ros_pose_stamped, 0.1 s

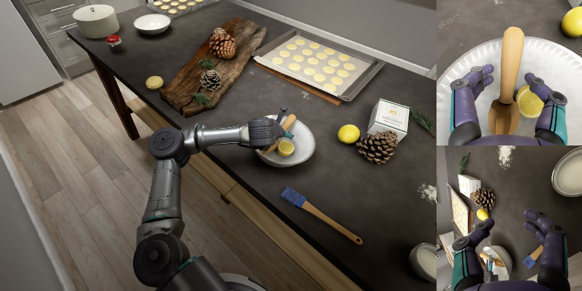R 426 -130 171, 66 14 -74, -63 -43 -64, 34, tips 0 -23 96, 8 22 97, -8 22 97. L 478 234 69, 80 6 -60, 5 -100 -3, 35, tips 0 24 96, 8 -23 97, -8 -23 97. Camera 33 54 556, 43 44 -79, 71 -70 0
right_pose: {position: {x: 0.4256, y: -0.1304, z: 0.1710}, orientation: {x: -0.803, y: 0.475, z: -0.266, w: 0.243}}
right_gripper: {position: 0.0338}
right_thumb: {thumb_x: 0.0000, thumb_y: -0.0230, thumb_z: 0.0961}
right_index: {index_x: 0.0076, index_y: 0.0221, index_z: 0.0969}
right_middle: {middle_x: -0.0076, middle_y: 0.0221, middle_z: 0.0967}
left_pose: {position: {x: 0.4784, y: 0.2343, z: 0.0693}, orientation: {x: -0.893, y: -0.018, z: -0.448, w: 0.024}}
left_gripper: {position: 0.0353}
left_thumb: {thumb_x: 0.0000, thumb_y: 0.0236, thumb_z: 0.0958}
left_index: {index_x: 0.0076, index_y: -0.0228, index_z: 0.0967}
left_middle: {middle_x: -0.0076, middle_y: -0.0232, middle_z: 0.0969}

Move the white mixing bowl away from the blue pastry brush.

right_pose: {position: {x: 0.4254, y: -0.1307, z: 0.1713}, orientation: {x: -0.803, y: 0.475, z: -0.266, w: 0.243}}
right_gripper: {position: 0.0335}
right_thumb: {thumb_x: 0.0000, thumb_y: -0.0229, thumb_z: 0.0961}
right_index: {index_x: 0.0076, index_y: 0.0219, index_z: 0.0970}
right_middle: {middle_x: -0.0076, middle_y: 0.0225, middle_z: 0.0966}
left_pose: {position: {x: 0.4698, y: 0.2336, z: 0.0954}, orientation: {x: -0.893, y: -0.018, z: -0.449, w: 0.024}}
left_gripper: {position: 0.0358}
left_thumb: {thumb_x: 0.0000, thumb_y: 0.0243, thumb_z: 0.0957}
left_index: {index_x: 0.0076, index_y: -0.0233, index_z: 0.0967}
left_middle: {middle_x: -0.0076, middle_y: -0.0240, middle_z: 0.0968}
